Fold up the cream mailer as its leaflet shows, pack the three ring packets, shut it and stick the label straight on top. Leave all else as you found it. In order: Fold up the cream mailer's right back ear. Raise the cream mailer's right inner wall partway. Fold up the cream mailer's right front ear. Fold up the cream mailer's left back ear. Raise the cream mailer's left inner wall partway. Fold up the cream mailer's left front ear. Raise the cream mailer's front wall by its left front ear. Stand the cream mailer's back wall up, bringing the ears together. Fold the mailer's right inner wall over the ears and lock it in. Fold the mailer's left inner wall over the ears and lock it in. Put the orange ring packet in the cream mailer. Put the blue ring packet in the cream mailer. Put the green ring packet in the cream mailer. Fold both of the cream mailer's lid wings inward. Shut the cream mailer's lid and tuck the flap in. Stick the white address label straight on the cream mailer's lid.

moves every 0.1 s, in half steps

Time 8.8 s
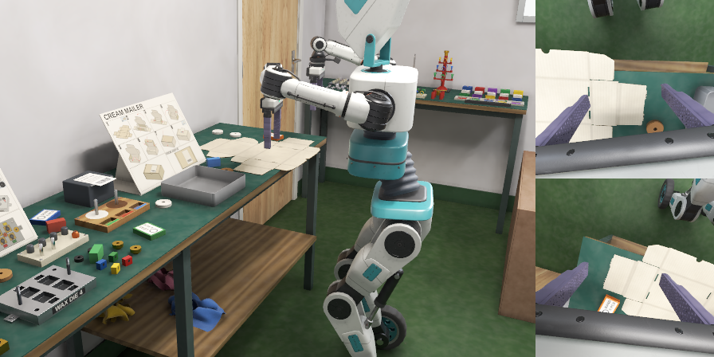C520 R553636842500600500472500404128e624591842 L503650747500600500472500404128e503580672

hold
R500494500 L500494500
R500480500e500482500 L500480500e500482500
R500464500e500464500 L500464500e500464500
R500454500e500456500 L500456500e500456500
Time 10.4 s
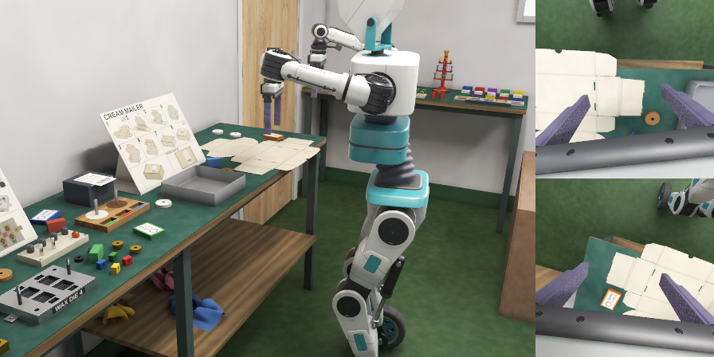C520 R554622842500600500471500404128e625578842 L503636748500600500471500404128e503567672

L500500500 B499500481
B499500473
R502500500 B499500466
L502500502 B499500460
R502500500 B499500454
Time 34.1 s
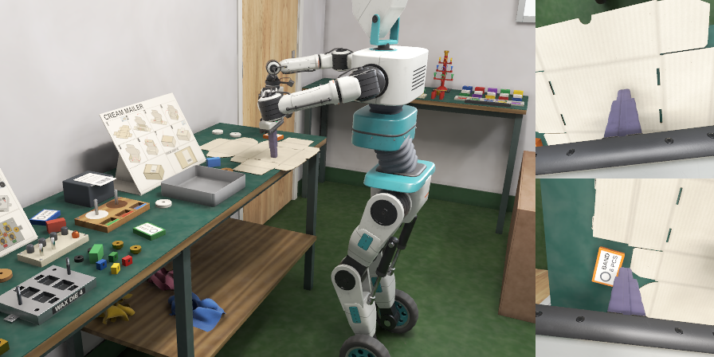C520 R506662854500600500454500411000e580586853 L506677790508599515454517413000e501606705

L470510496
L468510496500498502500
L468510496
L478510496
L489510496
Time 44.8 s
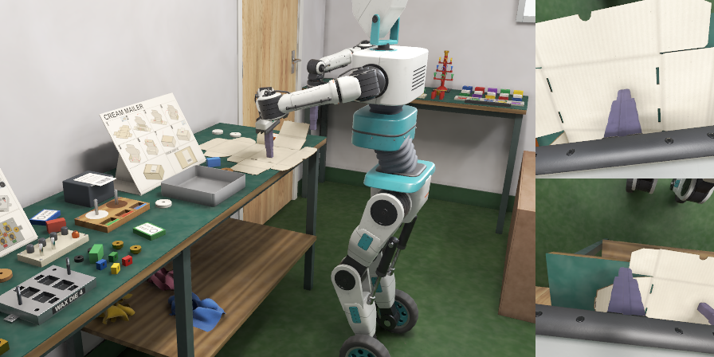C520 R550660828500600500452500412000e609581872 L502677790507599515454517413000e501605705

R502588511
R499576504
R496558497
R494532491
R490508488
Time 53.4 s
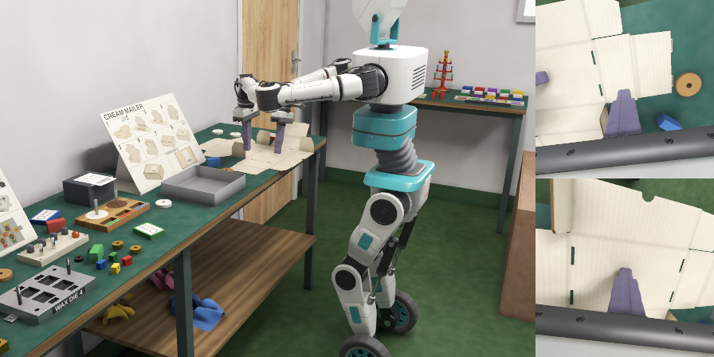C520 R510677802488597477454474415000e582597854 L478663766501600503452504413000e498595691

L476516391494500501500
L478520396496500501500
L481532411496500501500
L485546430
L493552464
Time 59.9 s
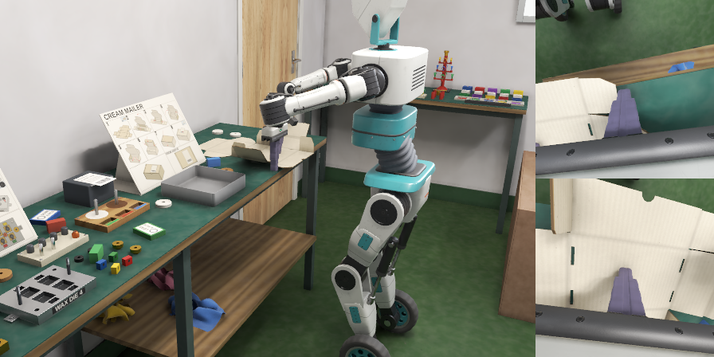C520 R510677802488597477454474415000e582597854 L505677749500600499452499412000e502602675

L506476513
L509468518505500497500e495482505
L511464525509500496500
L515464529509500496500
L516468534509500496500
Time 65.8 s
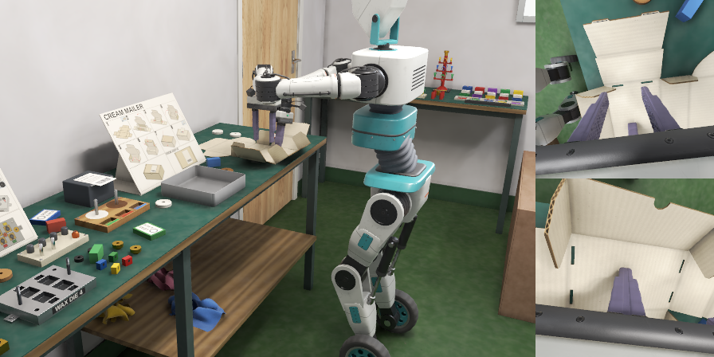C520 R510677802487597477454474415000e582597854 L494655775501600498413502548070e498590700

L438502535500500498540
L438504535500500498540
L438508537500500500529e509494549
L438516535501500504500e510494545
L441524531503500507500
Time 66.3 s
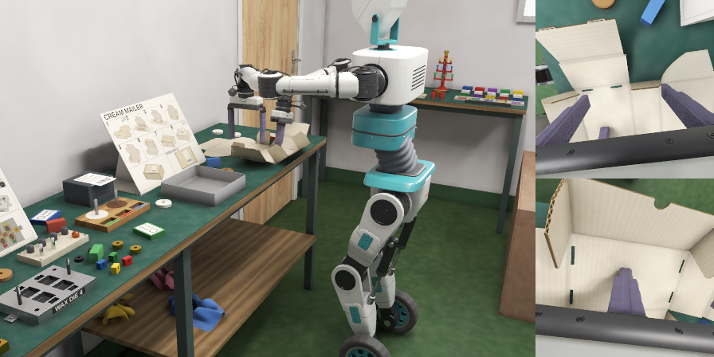C520 R510677802487597477454474415000e582597854 L479657784502600498413503548128e500589713

L464536519
L489546506
L500548500502500502500
L502544498
L509530494
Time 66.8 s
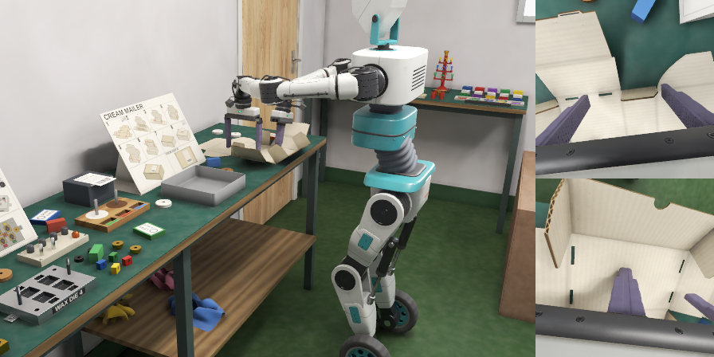C520 R510677802487597477454474415000e582597854 L475669786500600500413500548128e501594716

L514514491
L512504492
L511498496
L516490493
L520480490
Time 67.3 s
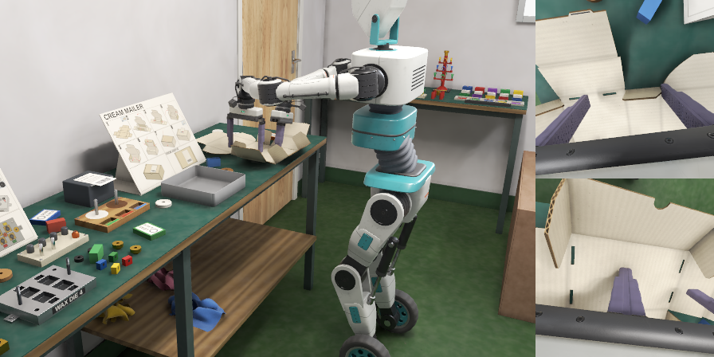C520 R510677802488597477454474415000e582597854 L477667784498600501412498548128e500594713

L527472487495500493500
L532468484494500489500
L539470479492502486500
L544480474491502484500
L548488475489500482500e498492498
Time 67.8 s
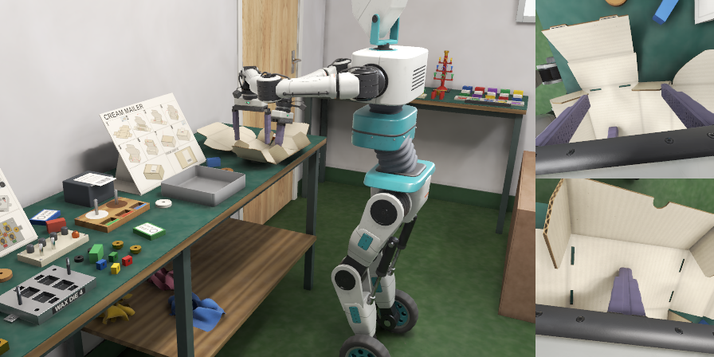C520 R510677802488597477455474415000e582597854 L485657780504600498413505548128e499591709

L550494473487500481500
L550504471489500482500
L548512473491500484500
L544520472491502486500
L537526477
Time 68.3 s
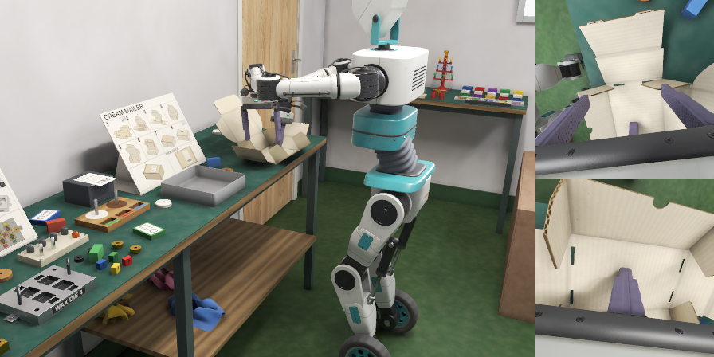C520 R510677802487597477455474415000e582597854 L495655775511599494413512548128e498590705

L528534483497500493500
L516540489498500498500
L510542492498500500500
L505542493500500500500
L501540496497502495500
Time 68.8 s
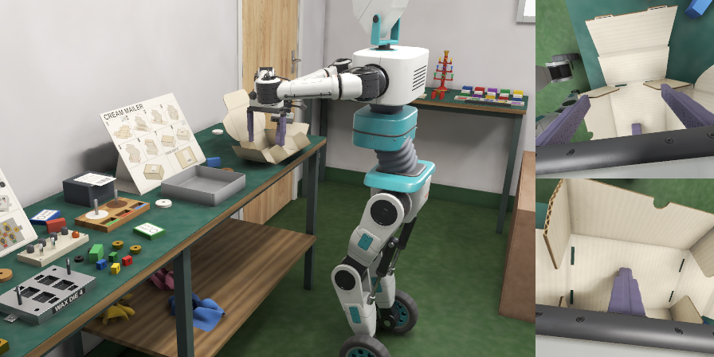C520 R510677802487597477455474415000e582597854 L498658773501600500412501548127e498591699

L494536499494502491493
L489534502
L485534503492502488474
L482536507
L482534507495500493482
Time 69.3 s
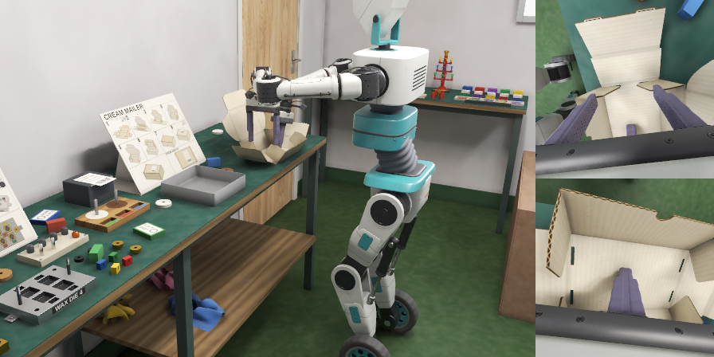C520 R510677802487597477455474415000e582597854 L494658776502600498412503548090e498591702

R504516503 L482538507497500495500
L483534505498502498485
L487536502500502500500e500504498
L494532501500500500494e501506496
L498534498498500498500e501510496
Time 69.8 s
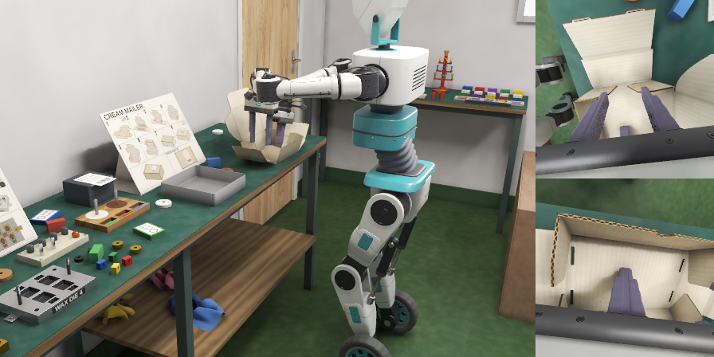C520 R510677802487596477455474415000e582597854 L492659777498600501412497548059e498591702

Le502514502
hold
L501532496497500495507
L501530496
hold
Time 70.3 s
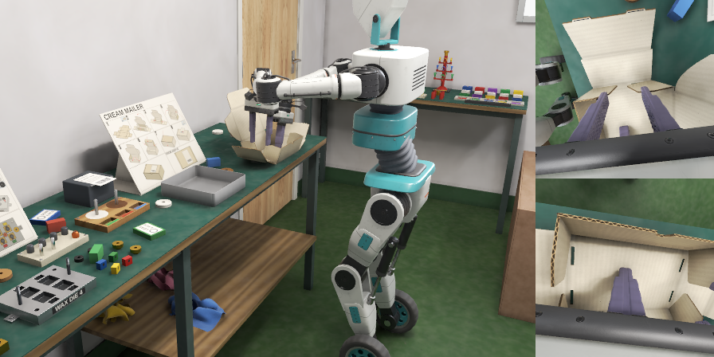C520 R510677802487596477455474415000e582597854 L492659777497600502412497548059e498591701

hold
hold
L501532496495500495500
hold
hold
L499532496497500495483
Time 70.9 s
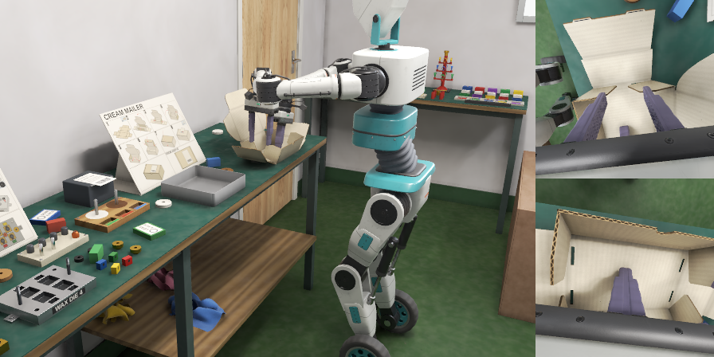C520 R510677802487596477455474415000e582597854 L492658777497600501412497548065e498591702

L499532496499500496472
L499532496498500498500
L499530496498500500474
L498522498500500502500
L498520500502500502493
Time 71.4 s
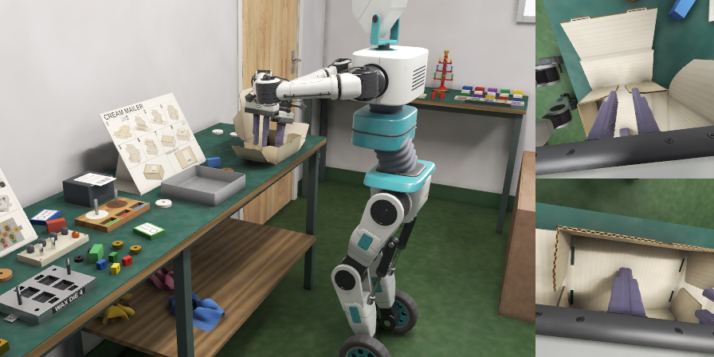C520 R510677802487596477455474415000e582597854 L492660777495600502413495548027e498592700

L498520500502500502500
L500518498502500502500
L500520498502500502500
L500522498500500502500
hold
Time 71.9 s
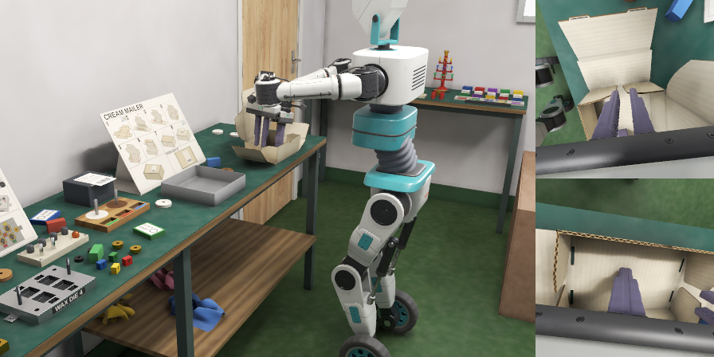C520 R510677802487597477455474415000e582597854 L491661777491599505413490548019e498592699

hold
hold
R509472506501538496500 L501520496498500498495
R516428511500574492540 L501522496
R515404515500584492540
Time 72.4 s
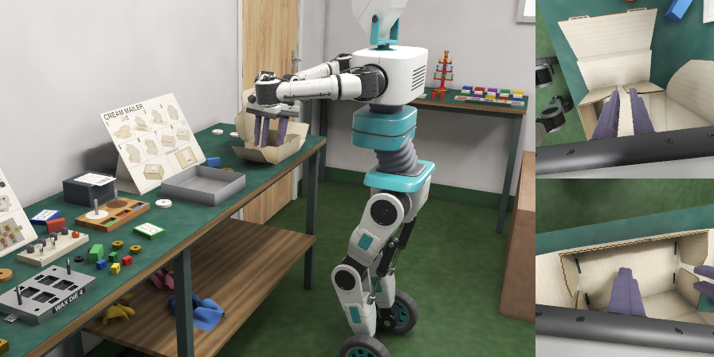C520 R512669803484597481432475431000e584592857 L491661777491599505413490548019e498592698

R516406522500584490540 L503522496
R520422534498586487538 L501518496497500495500
R524438545495586485500e518454514
R527444550495584483500
R528448552495582483500
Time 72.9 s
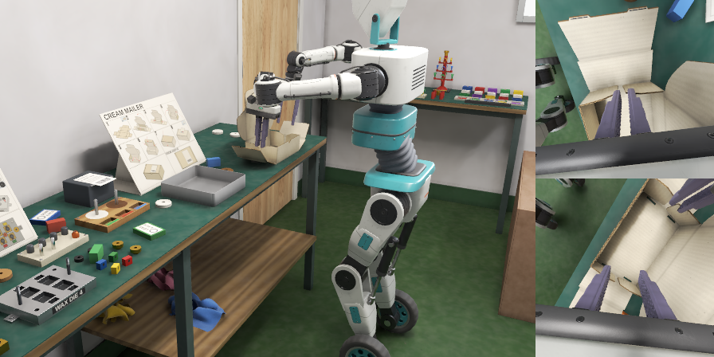C520 R519646814486599493401487511050e589578861 L492662777492600504413491548013e498592699

R534466564496584489500 L501520496
R538484577498586498500
R543494584500584502500
R545498584502584502500
R545500584502586502500e564490527
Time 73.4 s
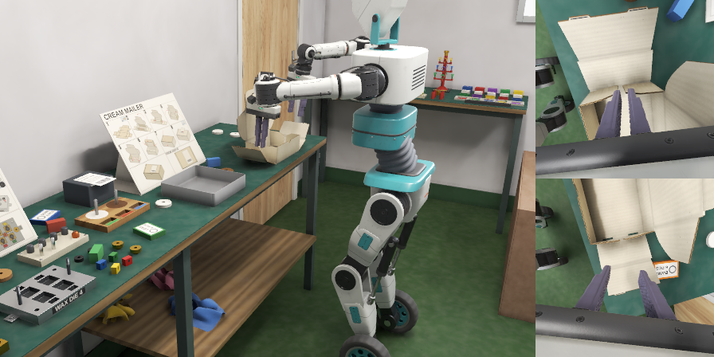C520 R531642836485599504441488580050e604575870 L492662777492600504413491548013e498592699

R542506586499584504500e563494522
R538530587495582507500
R532552588493580513500
R526570576491576515500
R519578561491572517500
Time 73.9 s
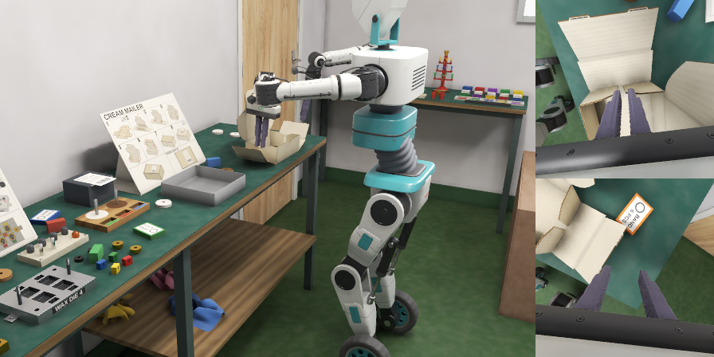C520 R540654859480598510515493599050e623580876 L492662777492600504413491548013e498592699

R510590541493566517500
R504592523493558515500
R492556498494536509500
R482514476e478498498
R480482468493498505500e490486500
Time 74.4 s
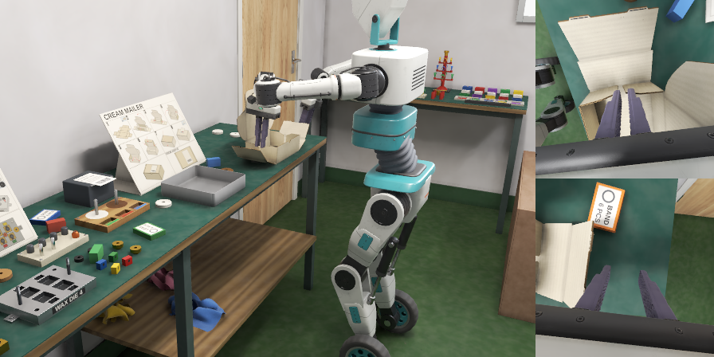C520 R539668859475596512548501588050e625587876 L492662777492600504413491548013e498592699

R479466469484494509500e510492502 Le500502498
R478462467478492510500
R471464460475490513500 L502518498
R467472451473490515500
R466478446473492515500
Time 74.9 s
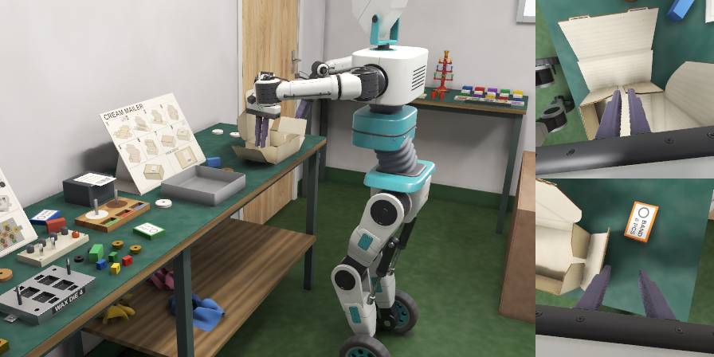C520 R533659849465593491540524588050e628586876 L492662777492600504413491548013e498592699

R463488440473492513500
R458496433473492513500
R459506431475492513500
R460512435479492512500
R463516438486494508500e465514493
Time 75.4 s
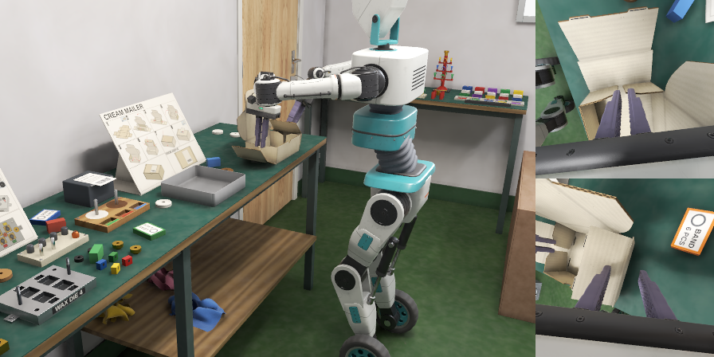C520 R522658830454582465528550582050e624591876 L492662777492600504413491548013e498592699

R467518441498498502500
R475522450514504492500
R483528462530504483500
R488528479550486483500
R492528498565466482500
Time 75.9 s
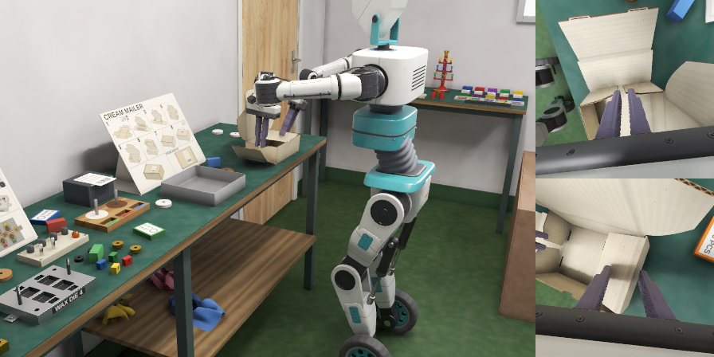C520 R516663820464592486525524594050e605588871 L492662777492600504413491548013e498592699

R495522513569454479500
R498516520566448476510e408460441
R499510524560444475500e425464445
R497502526552442475519e443468450
R493496523547446481500
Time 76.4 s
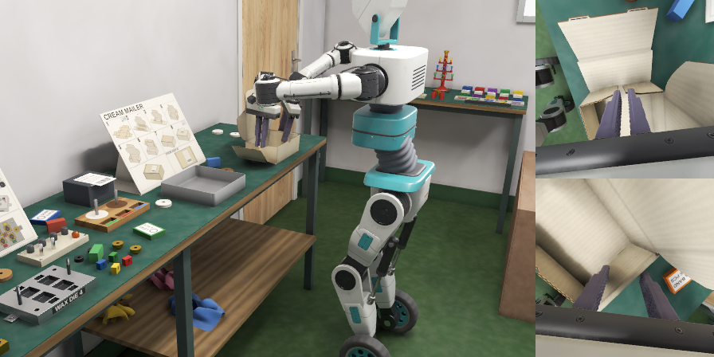C520 R515665823479595523479473594055e583579856 L492662777492600504413491548013e498591699

R496494520548454485500
R502496513550468494500
R507496507551474500500
R504496499543460500500
R500498500531450496500
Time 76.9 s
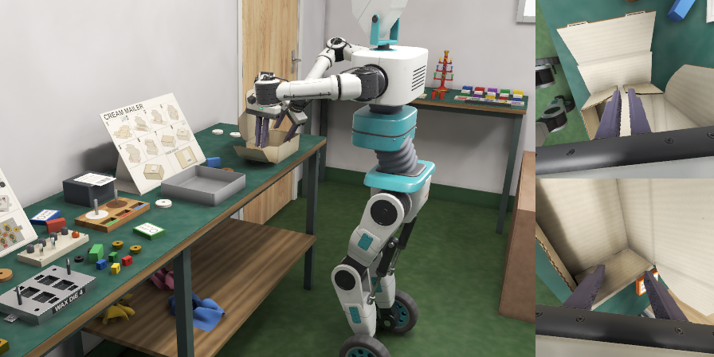C520 R514662823467579552446439558070e572574843 L492662776492600504413491548013e498592699

R503508507520466492500
R506516511512488492500
R504516513505496493500
R504516513502494492500
R503520515496494489500
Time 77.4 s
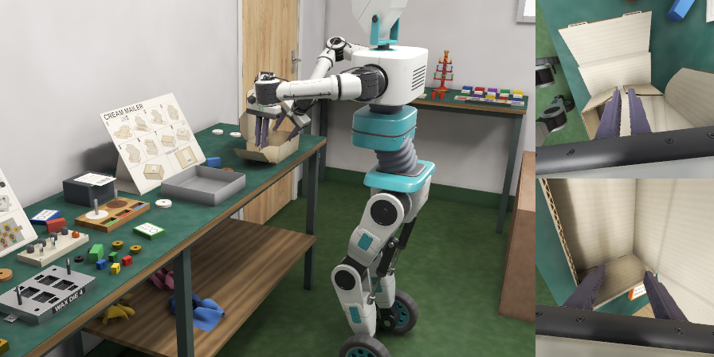C520 R514664822464577552437438547070e572573842 L492662777492600504413491548013e498592699

R501524516491496486500
R499528514489500484500
R497536514489502484500
R506538509491504486500
hold
